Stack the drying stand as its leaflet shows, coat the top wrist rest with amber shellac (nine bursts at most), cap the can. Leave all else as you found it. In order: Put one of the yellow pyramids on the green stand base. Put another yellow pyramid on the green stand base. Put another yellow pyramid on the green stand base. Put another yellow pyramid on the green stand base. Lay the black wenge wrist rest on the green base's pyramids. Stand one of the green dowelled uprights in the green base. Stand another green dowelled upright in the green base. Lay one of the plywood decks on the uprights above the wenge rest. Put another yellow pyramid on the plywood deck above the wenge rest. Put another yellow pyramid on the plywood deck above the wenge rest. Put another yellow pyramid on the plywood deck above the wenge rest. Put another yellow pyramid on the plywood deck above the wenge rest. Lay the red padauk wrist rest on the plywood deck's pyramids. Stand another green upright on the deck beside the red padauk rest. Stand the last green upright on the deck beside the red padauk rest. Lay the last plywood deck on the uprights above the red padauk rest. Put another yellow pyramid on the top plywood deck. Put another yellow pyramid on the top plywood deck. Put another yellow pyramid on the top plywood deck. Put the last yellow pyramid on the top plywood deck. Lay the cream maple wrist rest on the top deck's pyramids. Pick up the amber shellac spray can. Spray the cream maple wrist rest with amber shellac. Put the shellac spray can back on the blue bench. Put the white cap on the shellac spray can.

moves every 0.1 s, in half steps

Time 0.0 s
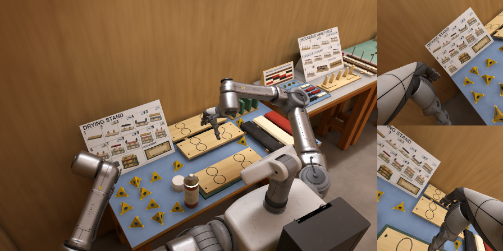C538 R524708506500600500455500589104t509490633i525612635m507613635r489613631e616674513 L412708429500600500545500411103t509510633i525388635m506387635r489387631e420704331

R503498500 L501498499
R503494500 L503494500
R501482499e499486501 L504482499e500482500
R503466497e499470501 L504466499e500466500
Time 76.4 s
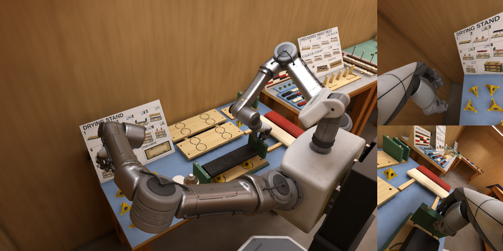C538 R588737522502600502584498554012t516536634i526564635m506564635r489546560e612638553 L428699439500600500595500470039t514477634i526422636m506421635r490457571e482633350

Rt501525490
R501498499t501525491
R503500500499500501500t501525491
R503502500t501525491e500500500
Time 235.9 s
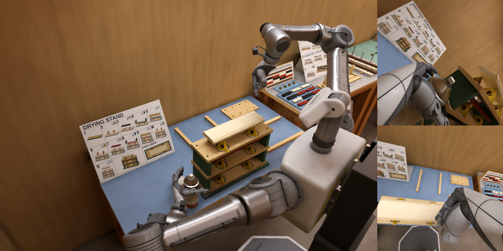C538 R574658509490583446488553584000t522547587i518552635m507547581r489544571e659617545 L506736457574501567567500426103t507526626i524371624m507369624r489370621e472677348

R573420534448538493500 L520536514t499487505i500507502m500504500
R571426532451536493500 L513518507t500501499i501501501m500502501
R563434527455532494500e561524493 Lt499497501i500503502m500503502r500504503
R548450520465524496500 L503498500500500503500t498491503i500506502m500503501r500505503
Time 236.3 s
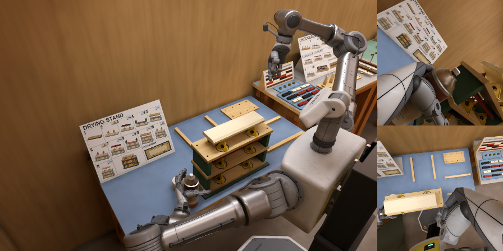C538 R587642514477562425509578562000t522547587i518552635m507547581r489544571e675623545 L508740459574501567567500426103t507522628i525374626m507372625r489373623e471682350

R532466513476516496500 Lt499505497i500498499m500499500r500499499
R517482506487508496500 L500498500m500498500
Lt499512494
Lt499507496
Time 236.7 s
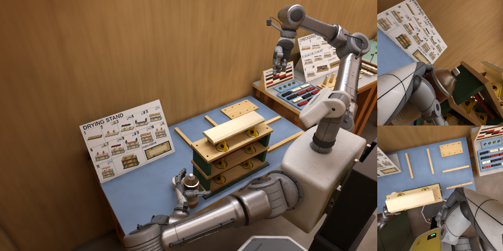C538 R589639515474556422514583555000t522547587i518552635m507547581r489544571e679625544 L508740459574502567567501426103t507528625i525372624m507371625r488371621e471682350

hold
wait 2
Lt500498500
R503500497 Lt500498501
hold
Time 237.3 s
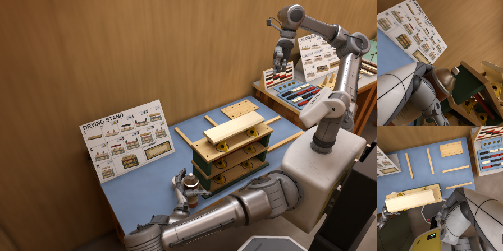C538 R589639515474556422514582555000t522547587i518552635m507547581r489544571e678625544 L508740459574502567567501426103t506531622i525372624m507371625r488370621e471682350

Lt500500499
Lt500502498
R501498499 Lt500502498
Lt500501500i501505504m500506505r500506505
Lt500501501i502513506m500510505r499514505
Li504514505m501510504r499514505
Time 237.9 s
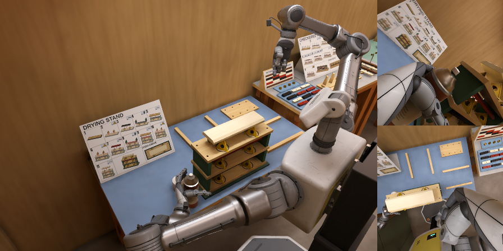C538 R589639515474556422514582555000t522547587i518552635m507547581r489544571e678625544 L508740459574502567567501426103t506533621i526377628m507376629r488377625e471682350

Lt500499501i508507504m503506505r498514504
Li504515503m500514502r497514503
Lt501495504i502515503m499515502r497515502
Lt501492505i499515503m498515501r499515501
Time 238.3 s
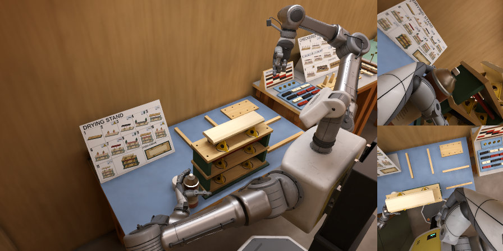C538 R589639515474556422514582555000t522547587i518552635m507547581r489544571e678625544 L508740459574502567567501426103t506531623i532396633m507392632r485396629e471682350

Li498514501m499514500r500514500
Li497514500m500514499r501514499
Li497514500m500514498r501514499
Li498514498m500514497r501514498
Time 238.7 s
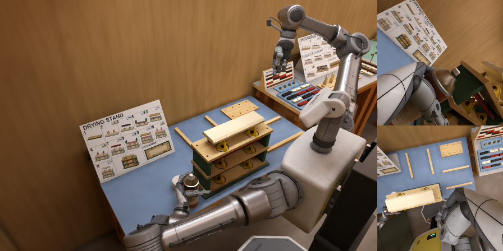C538 R589639515474556422514582555000t522547587i518552635m507547581r489544571e678625544 L508740459574502567567501426097t507524627i529413634m507410632r486415628e471682350

Li498514498m499513497r501513497
Li498514497m499513496r501513496
Li498513496m500513495r501513495
Li498513495m500512494r501512495
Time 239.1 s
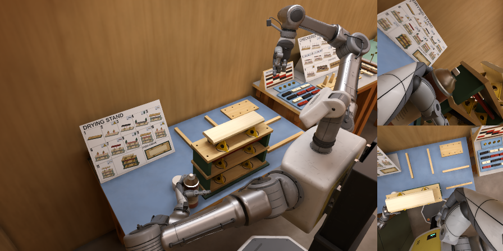C538 R589639515474556422514582555000t522547587i518552635m507547581r489544571e678625544 L508740459574502567567501426079t507524627i526431631m506427627r487432624e471682350

Li498513495m500512494r501512494
Li498512494m499510495r501511494
Li498512493m500509495r501511493
Li498511493m500509495r501511493
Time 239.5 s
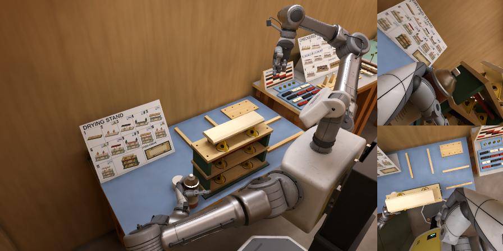C538 R589639515474556422514582555000t522547587i518552635m507547581r489544571e678625544 L508740459574502567567501426066t507525627i524445624m506439621r488440620e470682350

Li498511492m500509494
Lm499509494
Lr499509494
hold
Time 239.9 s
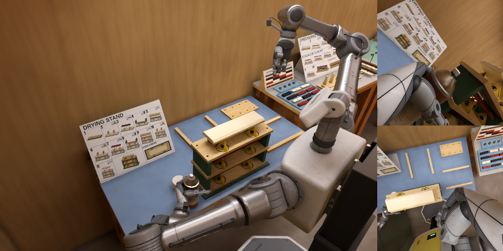C538 R589639515474556422514582555000t522547587i518552635m507547581r489544571e678625544 L508740459574502567567501426064t507525627i521447622m505441620r488442620e470682351

L500492497
L500476497
L501452499
L503426500
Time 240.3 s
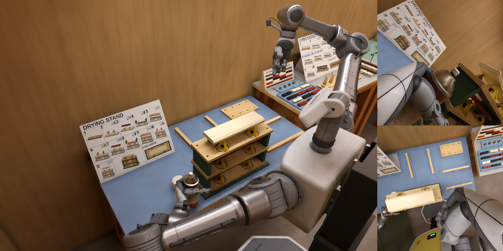C538 R589639515474556422514582555000t522547587i518552635m507547581r489544571e678625544 L508736459574502567567501426064t507525627i521447622m504442620r487442620e471679349

L501400499
L501380499
L501374499
L503378500
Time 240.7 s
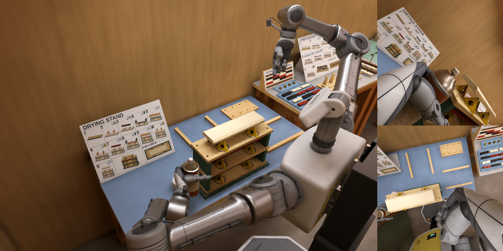C538 R589639515474556422514582555000t522547587i518552635m507547581r489544571e678625544 L508713459574502567567500426064t507525627i521447622m504442620r487442620e476664340

L503398500500500500500
L501426499
L501456499
L501480499
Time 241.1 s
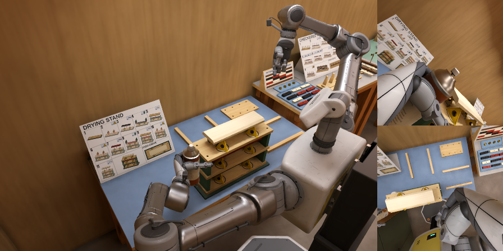C538 R589639515474556422514582555000t522547587i518552635m507547581r489544571e678625544 L508697459574502567567500426064t507525627i521447622m504442620r487442620e482655335

hold
hold
hold
hold
hold
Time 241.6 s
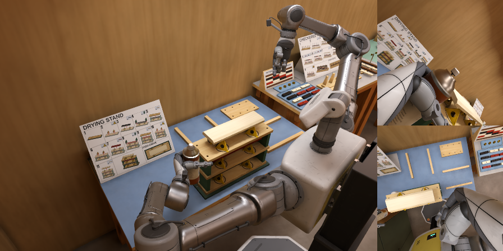C538 R589639515474556422514582555000t522547587i518552635m507547581r489544571e678625544 L508697459574501567567500426064t507525627i521447622m504442620r487442620e482655334

L496498504496496501500
L480498517489490503500
L460498534480482503500
L446498545472476503500
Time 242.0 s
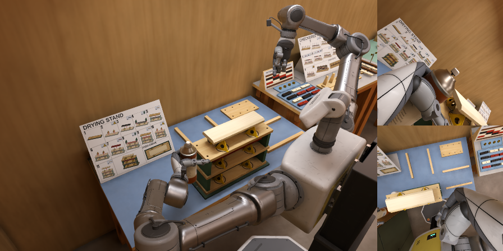C538 R589639515474556422514582555000t522547587i518552635m507547581r489544571e678625544 L504697463569507572572496431064t507525627i521447622m504442620r487442620e482655335

L439498546463472500500
L443496542458474497500
L457492531455480491500
L474486517456488490500
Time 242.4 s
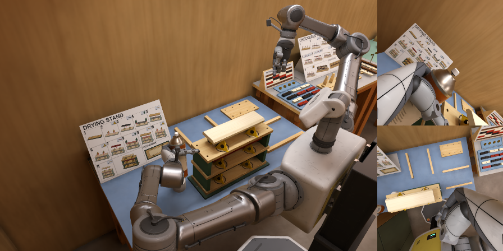C538 R589639515474556422514582555000t522547587i518552635m507547581r489544571e678625544 L492698472558526578582476447064t507525627i521447622m504442620r487442620e480654339

L490484504460494488500
L503484497469500488500
L507486496480502491500
hold
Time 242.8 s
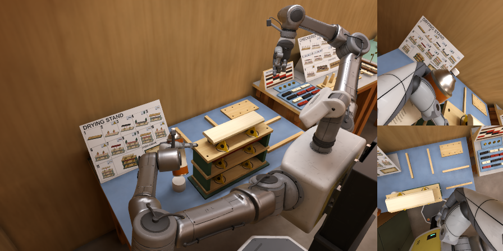C538 R589639515474556422514582555000t522547587i518552635m507547581r489544571e678625544 L491696472559538571580459456064t507525627i521447622m504442620r487442620e479652340

L503496500
L503498500499500501500
hold
hold
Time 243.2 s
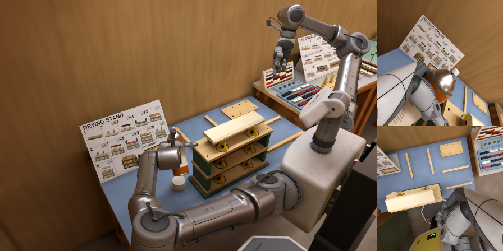C538 R589639515474556422514582555000t522547587i518552635m507547581r489544571e678625544 L491696472559538571580459456064t507525627i521447622m504442620r487442620e479652340

hold
L504494499497502497500
L510490496496504493500
L516484493494506489500
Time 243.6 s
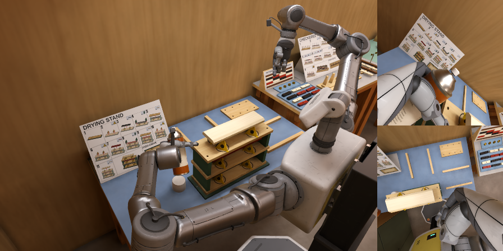C538 R589639515474556422514582555000t522547587i518552635m507547581r489544571e678625544 L492696472561538570578456455063t507525627i521447622m504442620r487442620e479652340

L523476489492510486500
L534466483489516480500
L551452475485526476500
L570434462483538472500
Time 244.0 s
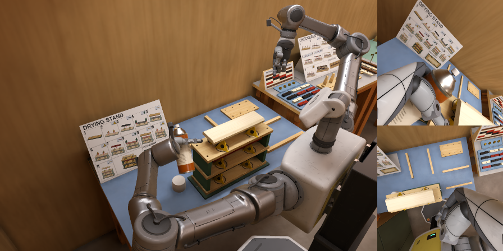C538 R589639515474556422514582555000t522547587i518552635m507547581r489544571e678625544 L499689469573534560566443451063t507525627i521447622m504442620r487442620e480652339

L582414450480550472500e501486504
L587402440478556472500e496482516
L580396435478556477500e490482524
L568398433479554481500e487484530
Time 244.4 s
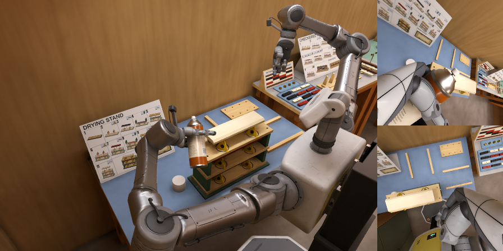C538 R589639515474556422514582555000t522547587i518552635m507547581r489544571e678625544 L516671456593524526535425443063t507525627i521447622m504442620r487442620e481649340

L558406434479550484500e486482534
L547416437480546489500
L536430445484538493500
L524448459487528496500
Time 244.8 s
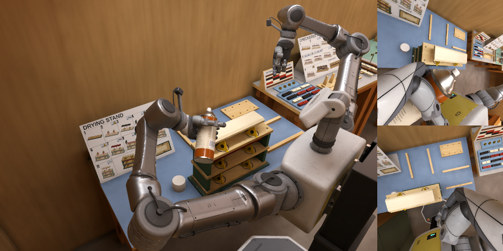C538 R589639515474556422514582555000t522547587i518552635m507547581r489544571e678625544 L526654441598518494512416446063t507525627i521447622m504442620r487442620e479645345

L513468476492518497500
L506484489
hold
hold
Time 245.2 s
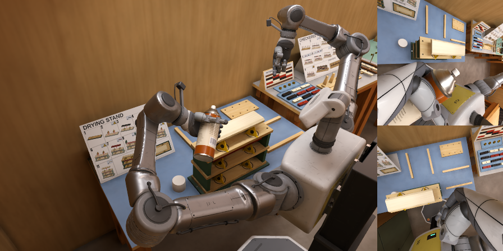C538 R589639515474556422514582555000t522547587i518552635m507547581r489544571e678625544 L528649438598516486506414449063t507525627i521447622m504442620r487442619e478645347

hold
hold
hold
L503500497
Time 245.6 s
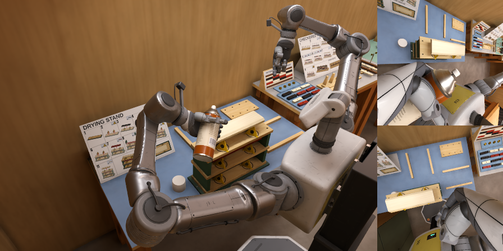C538 R589639515474556422514582555000t522547587i518552635m507547581r489544571e678625544 L528649438598515486506414449063t507525627i521447622m504442620r487443619e478645347

hold
hold
hold
R487496487501500501500 L501496499500500503500
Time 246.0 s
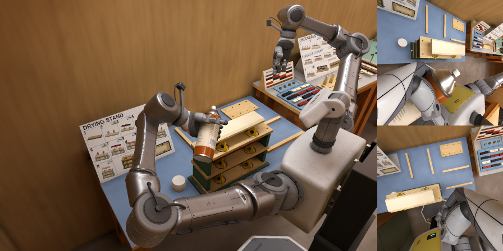C538 R589639515474556422514582555000t522547587i518552635m507547581r489544571e678625544 L528650438598515486506414449063t507525627i521447622m504442620r487443619e478645347

R468492473503500500500 L500494497503500503500
R440486453507500499500
R418482437510500499500e411448495
R404480426511500497500e394440487
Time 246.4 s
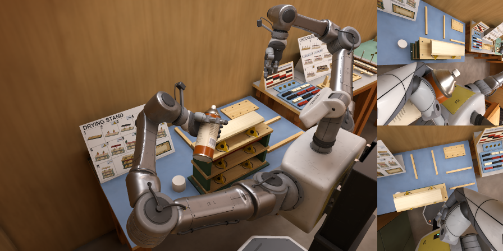C538 R575636505475561425514579559000t522547587i518552635m507547581r489544571e666618545 L528649438598516486506415447063t507525627i521447622m504442620r487443619e478645346

R399480420511502497500e384438477
R397478419511502497500e379440468 L501498499
R396478420513502499500e377444458
R396478420511502500500e377450447
